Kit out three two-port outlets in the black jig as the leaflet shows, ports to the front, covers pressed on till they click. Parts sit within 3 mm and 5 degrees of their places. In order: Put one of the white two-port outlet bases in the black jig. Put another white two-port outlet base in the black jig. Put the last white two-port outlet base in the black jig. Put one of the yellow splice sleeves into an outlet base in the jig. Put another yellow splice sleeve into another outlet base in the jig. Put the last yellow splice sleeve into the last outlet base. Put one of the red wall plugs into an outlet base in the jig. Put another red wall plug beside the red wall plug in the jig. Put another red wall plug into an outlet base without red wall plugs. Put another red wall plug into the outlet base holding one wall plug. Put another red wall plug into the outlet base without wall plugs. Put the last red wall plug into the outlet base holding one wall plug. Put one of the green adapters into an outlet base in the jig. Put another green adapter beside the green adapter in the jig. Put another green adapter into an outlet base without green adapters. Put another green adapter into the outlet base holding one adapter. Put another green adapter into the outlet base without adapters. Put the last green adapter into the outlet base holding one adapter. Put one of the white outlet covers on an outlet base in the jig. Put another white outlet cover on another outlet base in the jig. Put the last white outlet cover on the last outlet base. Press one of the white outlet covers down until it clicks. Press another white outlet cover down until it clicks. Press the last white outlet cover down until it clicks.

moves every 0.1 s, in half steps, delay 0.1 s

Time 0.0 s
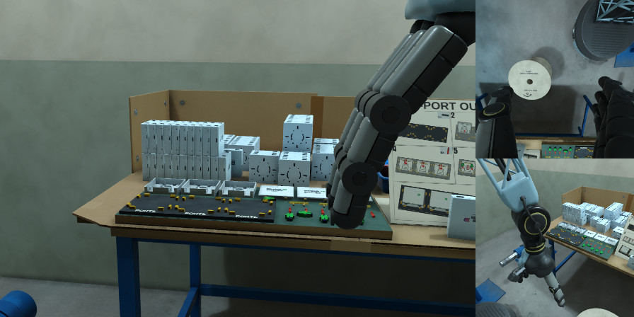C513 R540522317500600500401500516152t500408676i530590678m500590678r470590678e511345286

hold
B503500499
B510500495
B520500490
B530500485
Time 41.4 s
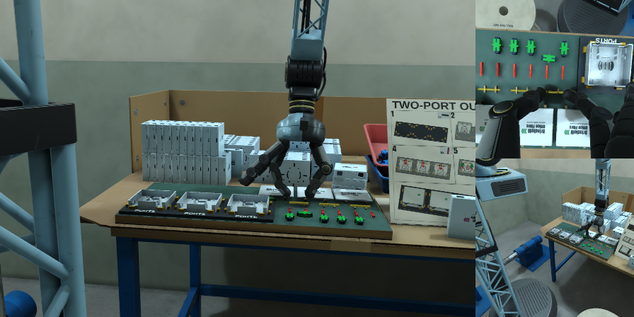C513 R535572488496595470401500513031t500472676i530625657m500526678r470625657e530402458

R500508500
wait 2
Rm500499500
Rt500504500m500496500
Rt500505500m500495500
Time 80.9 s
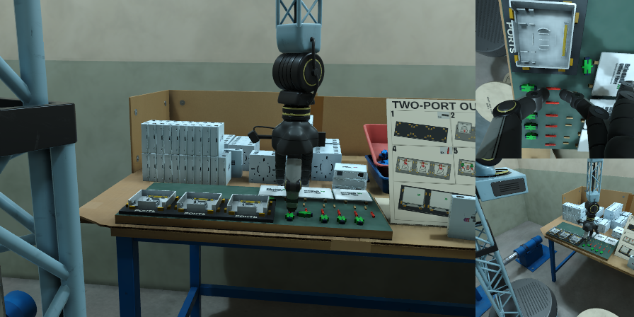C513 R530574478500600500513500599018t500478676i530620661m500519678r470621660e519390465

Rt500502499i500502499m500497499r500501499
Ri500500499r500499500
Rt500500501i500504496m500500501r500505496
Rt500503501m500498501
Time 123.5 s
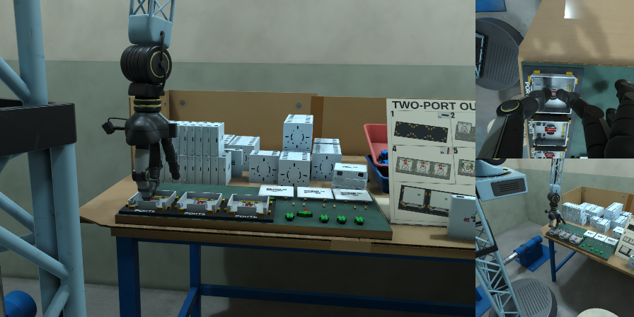C513 R450571484500600500513500599007t500482676i530613666m500512678r470614666e460386490

hold
hold
Rt500502499i500501500m500497499r500500499
Rt500500499i500505497m500501499r500505496
Rt500497500i500510493m500506500r500510492
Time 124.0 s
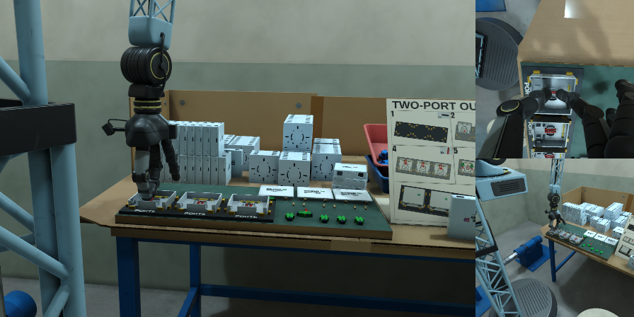C513 R450572484500600500513500599007t500482676i530614665m500512678r470613666e461387490

Ri500510492m500507500r500510492
Rr500507494
Rt500498500r500503497
R501498499
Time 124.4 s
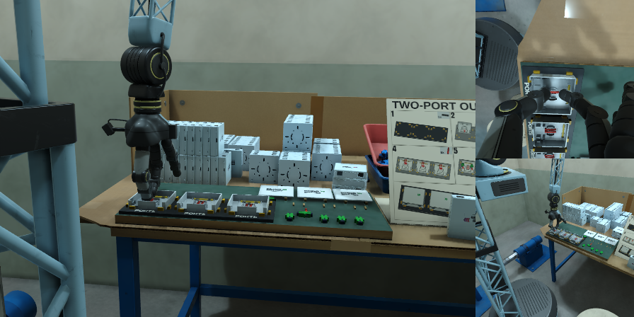C513 R450572484500600500513500599016t500480676i530624658m500518678r470624657e461387490

R501494499
R500484500
R500474500
R507472498
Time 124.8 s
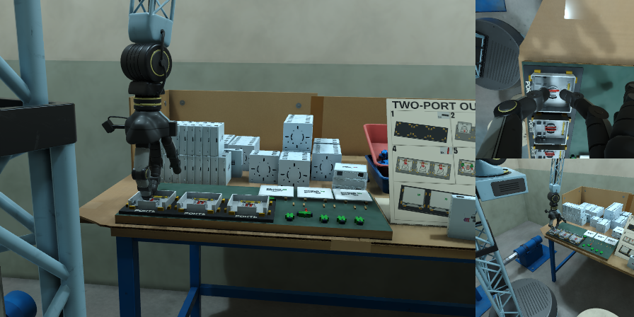C513 R450569484500600500513500599017t500479676i530624657m500519678r470624657e461386489

R520478497500498500500
R542486493497494500500
R569494491497492500500
R589500487497492500500
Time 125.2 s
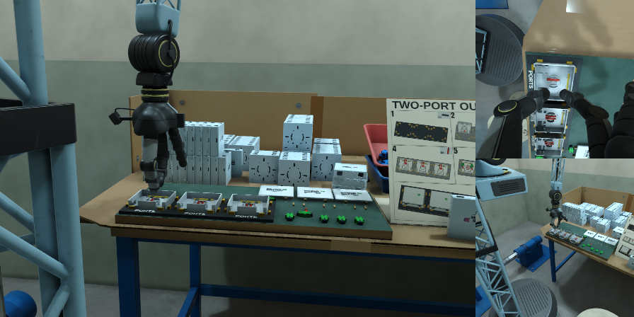C513 R456565483500600499510501599017t500479676i530625657m500519678r470624657e463381488

R600500484497490500500
R606500484497490500500
R607500483497490500500
R607500483497490500500
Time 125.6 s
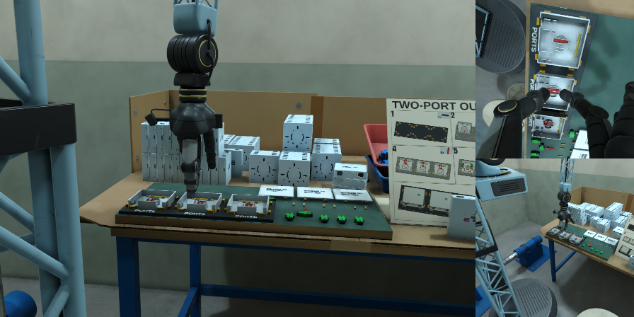C513 R478565479500600497503502600017t500479676i530625657m500519678r470624657e479380484

R607500483497492500500
R606500484497492500500
R606500484497490500500
R607500483499490499500
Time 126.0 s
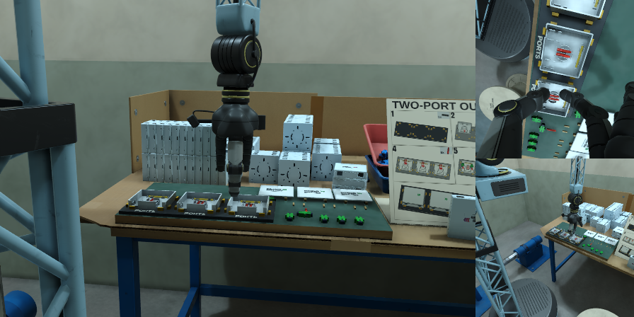C513 R500565475500600495496505600017t500479676i530625657m500519678r470624657e496380477

R606500481499492499500
R604500483496492499500
R603502484496490499500
R592508487499490499500
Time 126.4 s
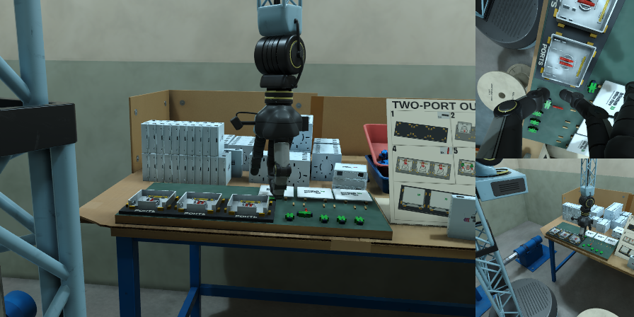C513 R523565471500600493489507599017t500479676i530625657m500519678r470624657e509381470

R573516489499492499500
R551518493
R524516498499498499500
R508508500
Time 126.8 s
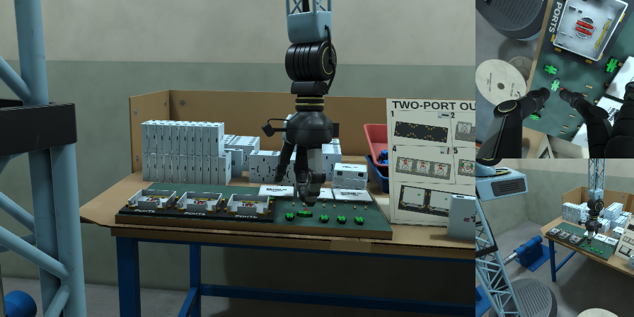C513 R537569469501600492484509598017t500479676i530625657m500519678r470624657e518385465

hold
R499500499
hold
hold
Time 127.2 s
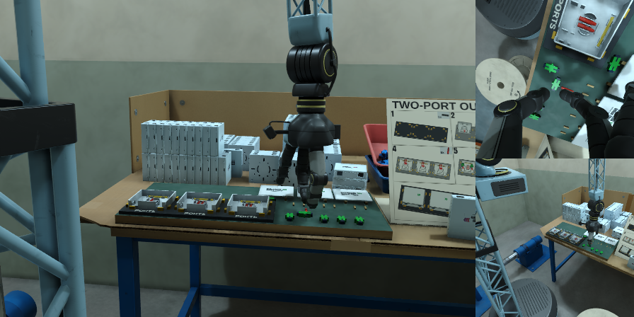C513 R538569469501600491484509598017t500479676i530625657m500519678r470624657e519386465

R499502499
R494504497
R493506496
R491506495
R491504495
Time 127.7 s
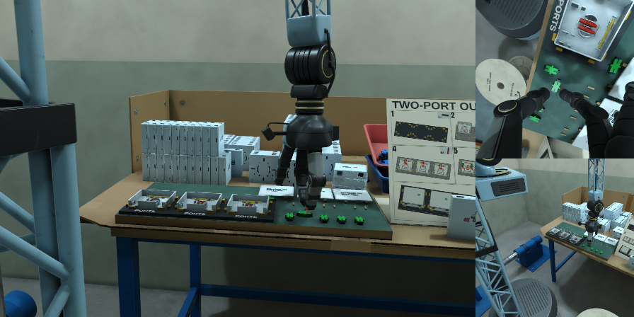C513 R537570469502600491484509598017t500479676i530625657m500519678r470624657e518387465

R491504495
R494508497
R496512499
R500512500
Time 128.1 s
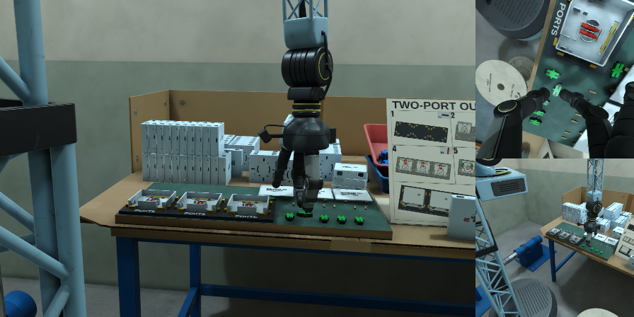C513 R535571468502600491484509598017t500479676i530625657m500519678r470624657e518388466

R500510500
R500508500
hold
hold
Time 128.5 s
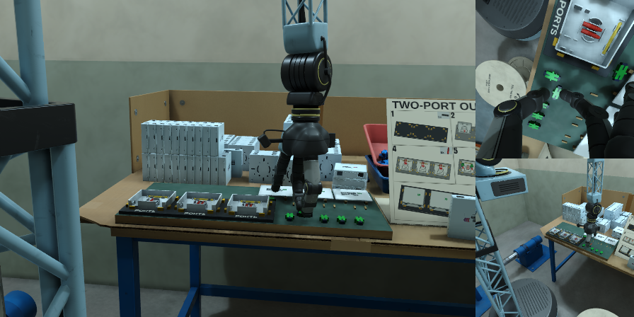C513 R535574468502600491484509598017t500479676i530625657m500519678r470624657e518390466

hold
R503500491
R504500484
R504500479
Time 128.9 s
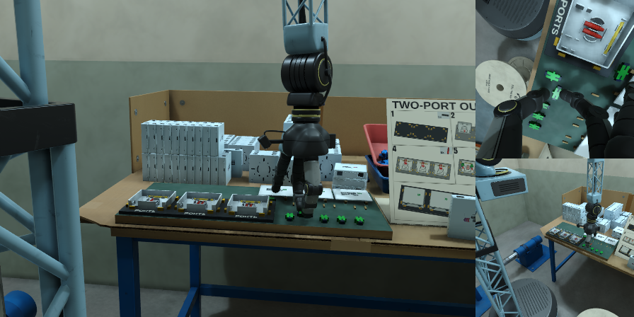C513 R535574466502600491484509598017t500479676i530625657m500519678r470624657e519390466

R504500481
R501496490
R500492497
R500492500
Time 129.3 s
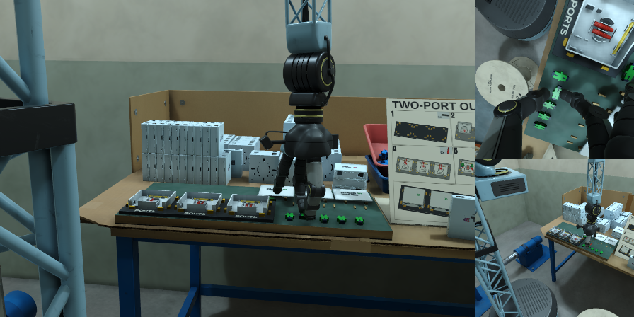C513 R536573464502600492484509598017t500479676i530625657m500519678r470624657e520390464

hold
hold
hold
R500496500
R500492500
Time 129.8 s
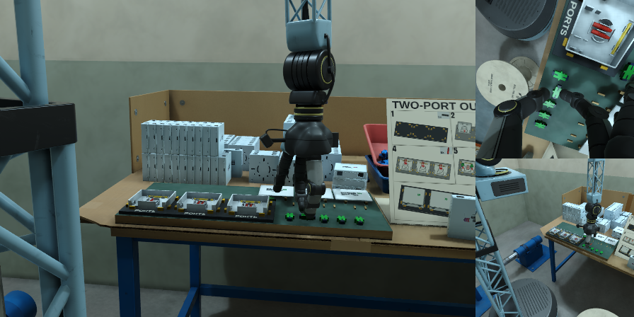C513 R536573464502600491484509598017t500479676i530625657m500519678r470624657e520389464

R500488500
R500486503
R502490510501506501500
R506494520504514501500
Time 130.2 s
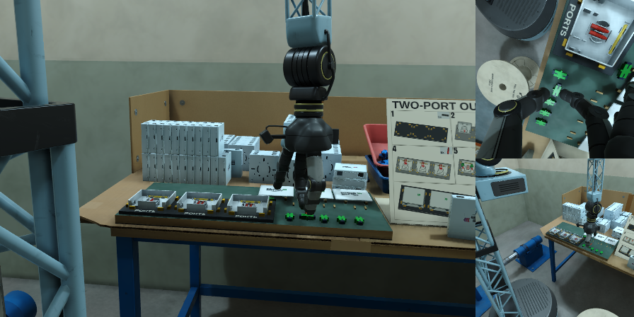C513 R536570464502600492484509598017t500479676i530625657m500519678r470624657e520387464

R511498532507522501500
R511498544508528500500
R511500541508530500500
R511500535508526500500
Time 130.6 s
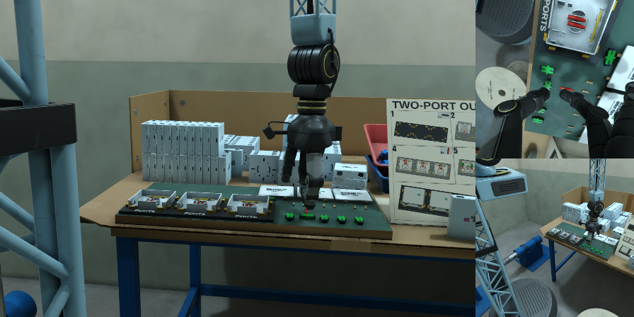C513 R538570470500600496499504600017t500479676i530625657m500519678r470624657e522386462

R506500522506516500500
R502500513503508500500
R500502506
hold
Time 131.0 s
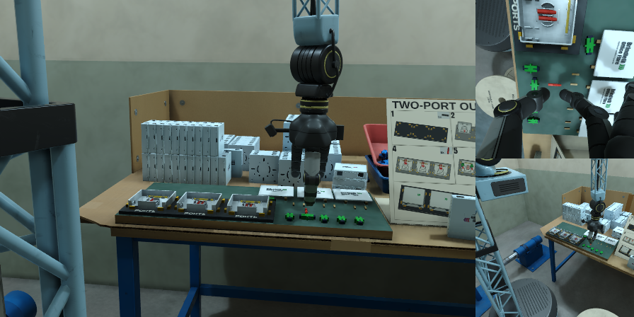C513 R539570476500600499513500599017t500479676i530625657m500519678r470624657e523387461

hold
hold
hold
R500504500
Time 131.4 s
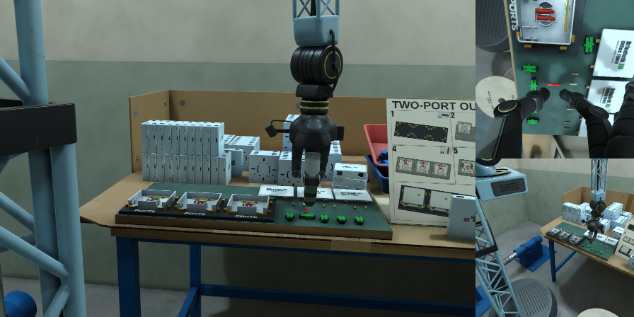C513 R539570476500600500513500599017t500479676i530625657m500519678r470624657e524387461

R501508501
R501512501
R500512500
R499512499
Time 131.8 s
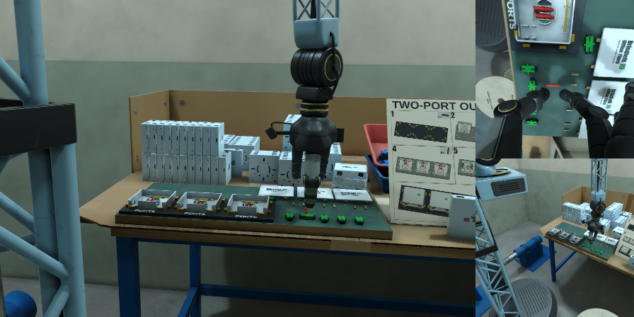C513 R540572476500600500513500599017t500479676i530625657m500519678r470624657e524389461

R500510500
R500510500
hold
R500502500
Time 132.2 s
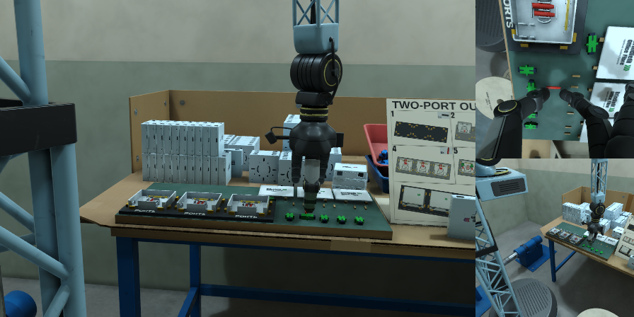C513 R540574476500600500513500599017t500479676i530625657m500519678r470624657e524391461

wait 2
Rt500503500m500498500
Rt500505500m500495500
hold
Rt500505500m500495500
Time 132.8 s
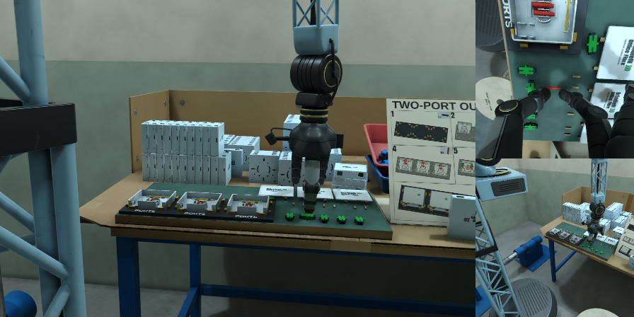C513 R540574476500600500513500599012t500481676i530625657m500517678r470624657e524391462

Rt500505500m500495500
Rt500505500m500495500
Rt500501499m500498499r500500501
Rt500502499i500496504m500496498r500497503
Ri500493506r500495505
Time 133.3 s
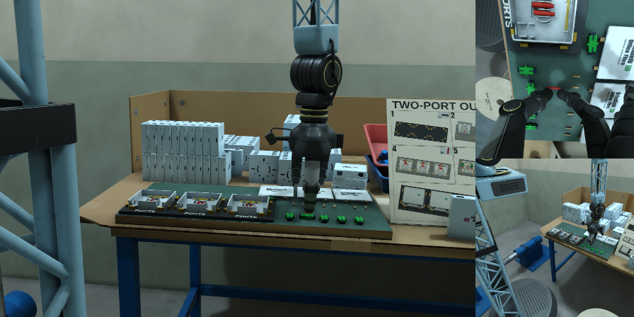C513 R540574476500600500513500599007t500484676i530625657m500514679r470625657e524391461

R500494500i500493506r500493506
R500488500i500496503r500494505
R499478499i500497503r500497502
R490470499i500497502r500497502
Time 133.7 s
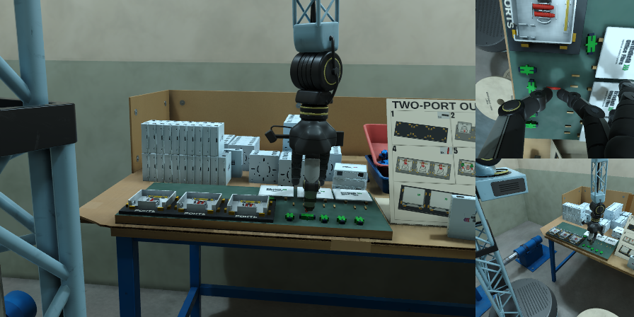C513 R539573476500600500513500599007t500484676i530618663m500514678r470618663e524390461

R475466501i500496502r500497502
R453470503i500498501r500496503
R429476505i500498501
R412484505
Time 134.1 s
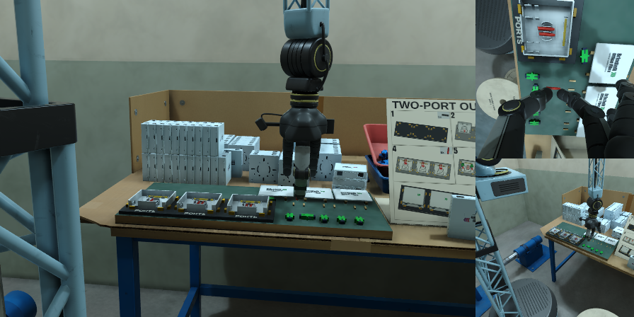C513 R532566477500600500513500599007t500484676i530614665m500514678r470614665e520383462

R403492507
R400498507
R400502507
R400500507
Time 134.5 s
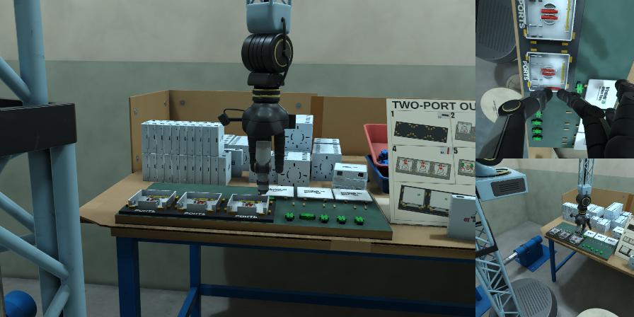C513 R511564478500600500513500599007t500484676i530613666m500514678r470613666e508380470

R398500506
R397500507e443500529
R398500506e441502527
R395500506e432500529
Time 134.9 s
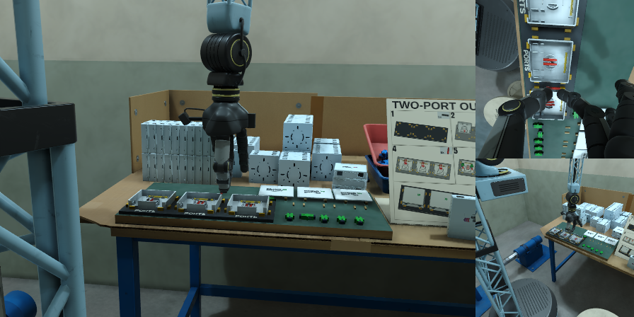C513 R491565480501600500513500599007t500484676i530613666m500514678r470613666e495380477

R394500507e422502531
R398500506e419502528
R404500506500500503500e423502523
R412502505e430504519
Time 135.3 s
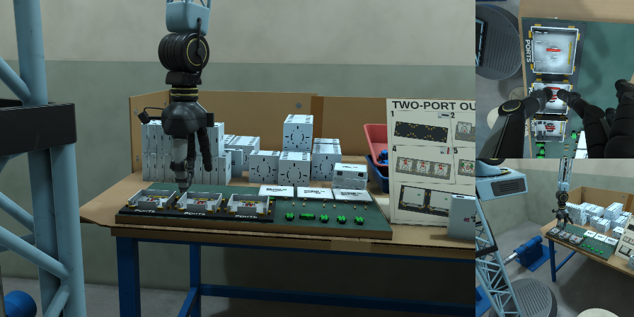C513 R468565481500600500513500599007t500484676i530613666m500514678r470613666e478380484

R431506503e445508514
R452510501500500500500e462512511
R476510502e483512506
R492508500
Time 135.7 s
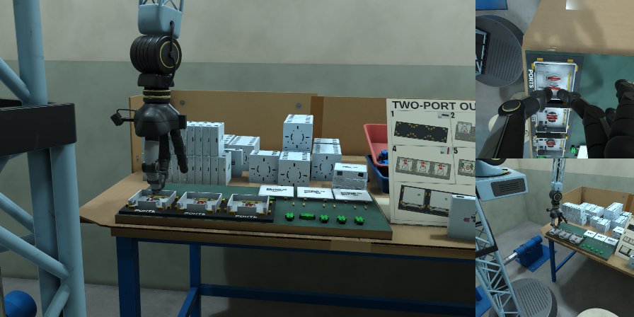C513 R454566482500600500513500599007t500484676i530613666m500514678r470613666e466381487

hold
hold
R501500501
hold
hold
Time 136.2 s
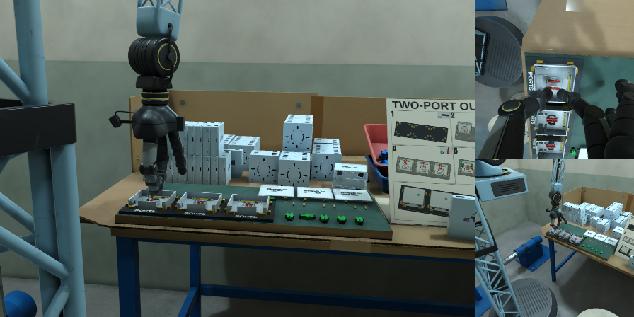C513 R454567482500600500513500599007t500484676i530613666m500514678r470613666e465383488

R500500500
R500504500
R500508500
R500510500
R500510500
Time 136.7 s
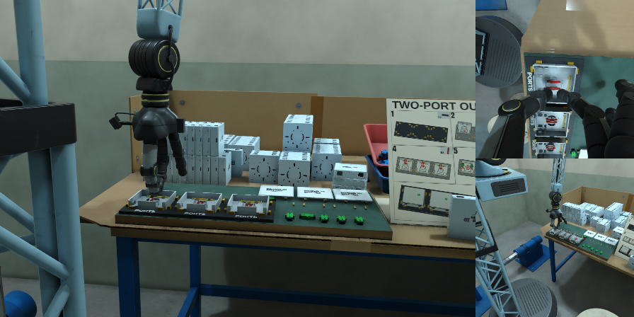C513 R454568483500600500513500599007t500484676i530613666m500514678r470613666e465383488

R500510500
R500512500
R500512500
R500510500
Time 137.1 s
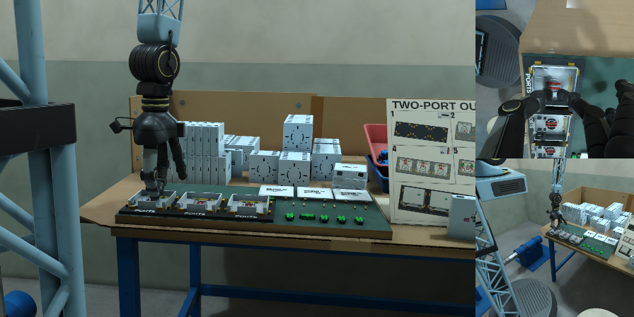C513 R454571483500600500513500599007t500484676i530613666m500514678r470613666e466386489

hold
R501502499
hold
hold
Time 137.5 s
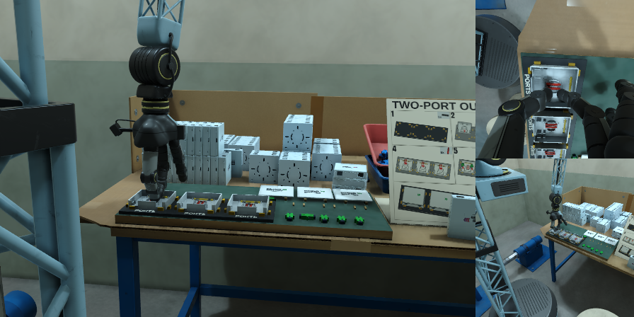C513 R454572483500600500513500599007t500484676i530613666m500514678r470613666e466387489

Rt500502499
Rt500500499i500503498m500498499r500503498
Rt500497499i500508494m500502499r500508494
Rt500495500i500510493m500505500r500511491
Rt500495500i500509493m500506500
hold
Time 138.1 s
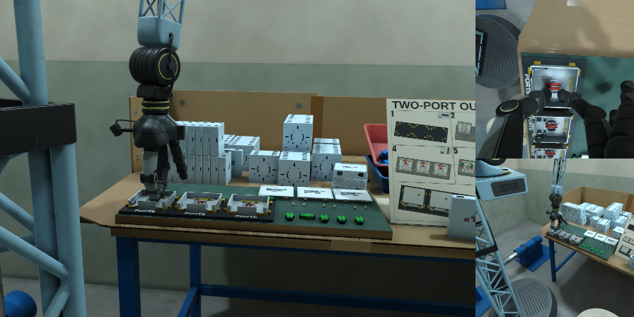C513 R454572483500600500513500599012t500481676i530622660m500516678r470621660e466387489

Rm500502500
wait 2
R500494500
R500488500
R500480500
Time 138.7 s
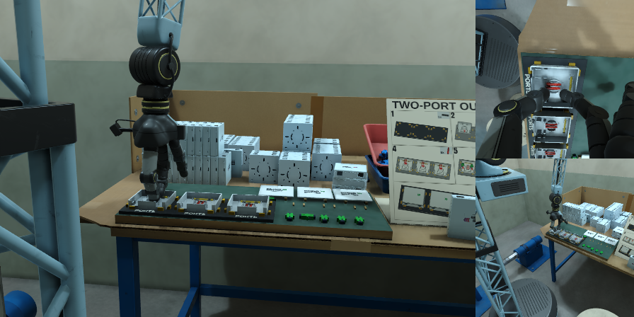C513 R454571483500600500513500599018t500478676i530624657m500519678r470624657e466387489

R501474499
R511474497
R528482494
R552490489
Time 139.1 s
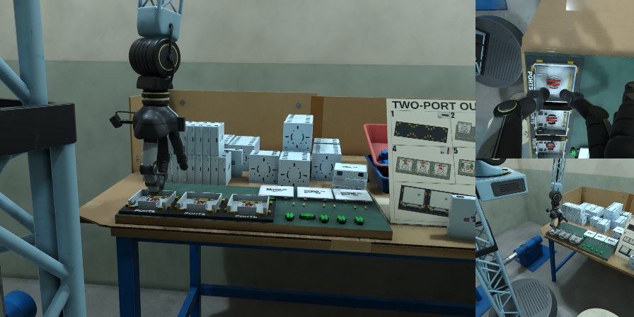C513 R455567482500600500513500599018t500478676i530624657m500519678r470624657e466382487

R574496482
R591498479
R601500477
R603500476
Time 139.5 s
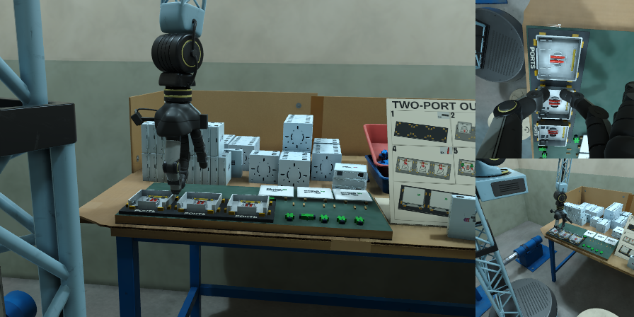C513 R470565479500600500513500599018t500478676i530624657m500519678r470624657e480381484

R603500476
R603500476
R604500474
R604500474
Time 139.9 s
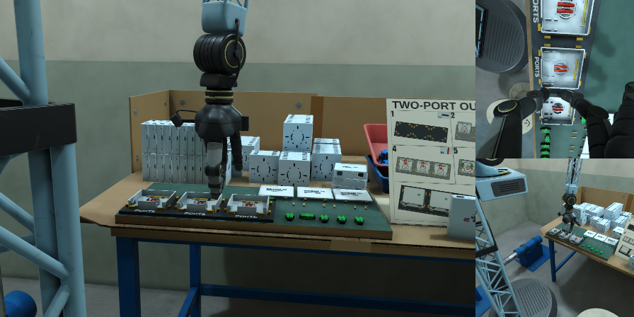C513 R492565473499600500513500599018t500478676i530624657m500519678r470624657e499380476

R603500476
R601502477
R596504477501500499500
R579510481
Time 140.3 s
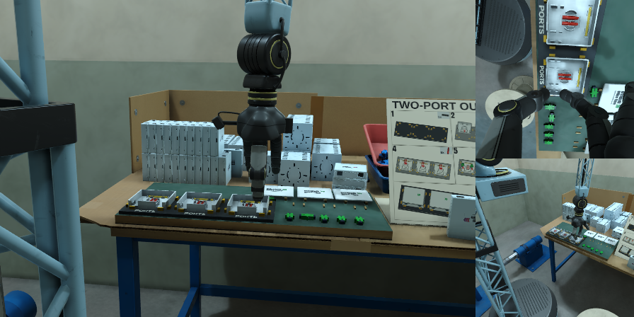C513 R514565468499600500513500599018t500478676i530624657m500519678r470624657e515380466

R559516487
R534516493
R516512498
R504506498
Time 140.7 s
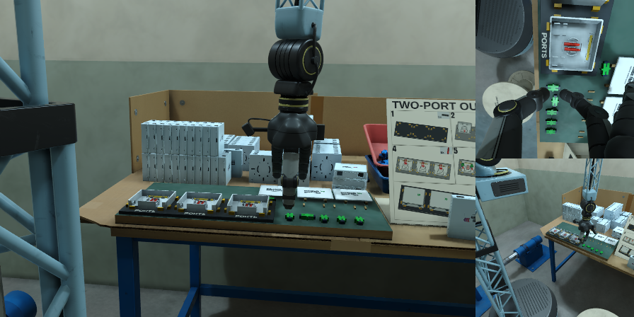C513 R527568465499600500513500599018t500478676i530624657m500519678r470624657e524383459

hold
hold
hold
R499502499t500499500m500501500
R499508499
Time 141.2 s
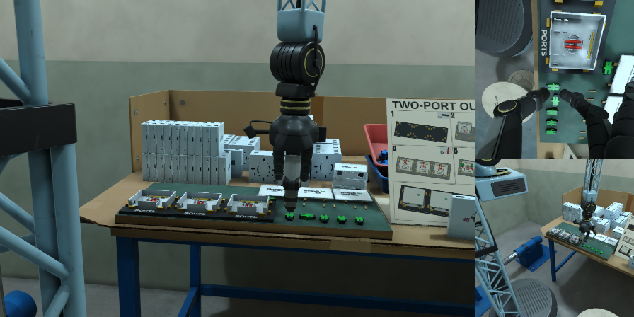C513 R528569465500600500513500599018t500478676i530624657m500519678r470624657e525384459

R499512501
R499512501
R500510500
R500510500
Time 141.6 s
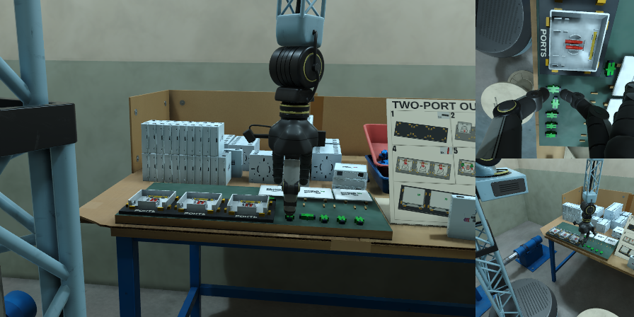C513 R527571465500600500513500599019t500478676i530624657m500520678r470624657e525386460

R500512500
R500512500
hold
hold
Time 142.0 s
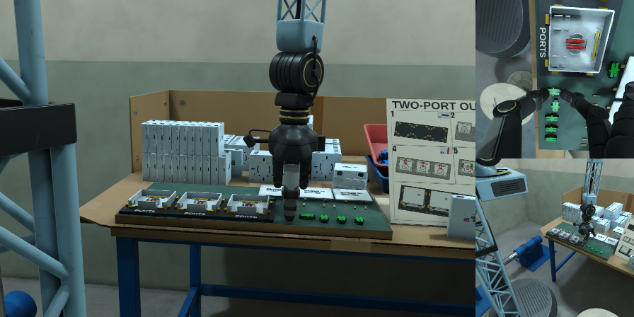C513 R527574465500600500513500599019t500478676i530624657m500520678r470624657e525389460

R500500500
hold
hold
Rt500501500m500499500
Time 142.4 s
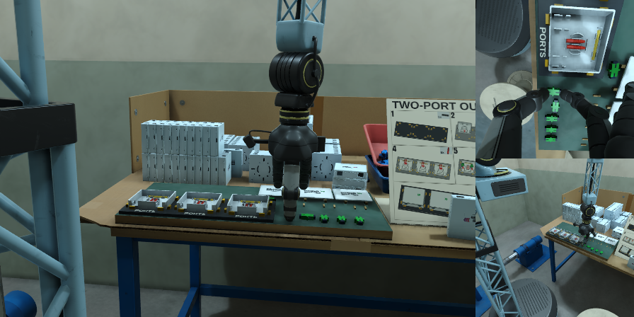C513 R527574465500600500513500599019t500478676i530624657m500520678r470624657e525389460

Rt500505500m500495500
hold
Rt500505500m500495500
Rt500505500m500495500
